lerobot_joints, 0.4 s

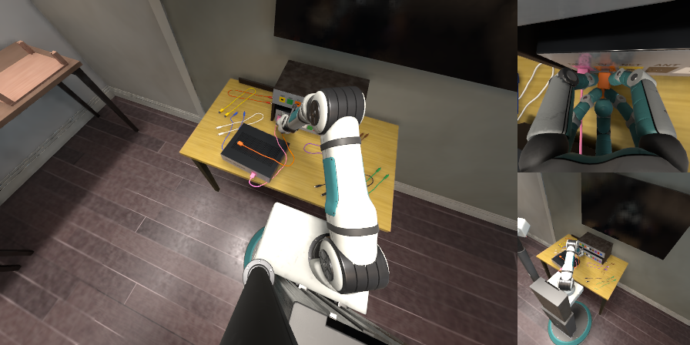R joints -29 59 90 28 -9 144, 707 332 812, 60 24 -77, -61 -49 -62, 21, tips 0 -27 147, 25 -9 147, 5 7 146, 12 -17 93, -9 -4 146. Torso joints 714. Base. Camera -2 211 1637, 39 16 -91, 37 -93 0
{"j1.pos": -28.7, "j2.pos": 58.6, "j3.pos": 90.0, "j4.pos": 27.9, "j5.pos": -9.5, "j6.pos": 144.4, "grip.pos": 13, "thumb_x.pos": 0.0, "thumb_y.pos": -26.8, "thumb_z.pos": 146.5, "index_x.pos": 25.2, "index_y.pos": -8.8, "index_z.pos": 146.5, "middle_x.pos": 4.9, "middle_y.pos": 6.7, "middle_z.pos": 145.8, "ring_x.pos": 12.2, "ring_y.pos": -17.0, "ring_z.pos": 93.1, "little_x.pos": -8.6, "little_y.pos": -4.1, "little_z.pos": 146.2, "t1.pos": 713.6, "forward.pos": 0.0, "left.pos": 0.0, "turn_left.pos": 0.0}

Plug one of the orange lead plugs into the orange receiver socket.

{"j1.pos": -28.4, "j2.pos": 59.1, "j3.pos": 89.0, "j4.pos": 28.4, "j5.pos": -9.1, "j6.pos": 143.6, "grip.pos": 12, "thumb_x.pos": 0.0, "thumb_y.pos": -27.0, "thumb_z.pos": 146.6, "index_x.pos": 25.2, "index_y.pos": -7.8, "index_z.pos": 146.5, "middle_x.pos": -3.0, "middle_y.pos": -3.7, "middle_z.pos": 137.2, "ring_x.pos": 12.0, "ring_y.pos": -16.7, "ring_z.pos": 93.6, "little_x.pos": 5.3, "little_y.pos": 2.3, "little_z.pos": 136.4, "t1.pos": 713.6, "forward.pos": 0.0, "left.pos": 0.0, "turn_left.pos": 0.0}
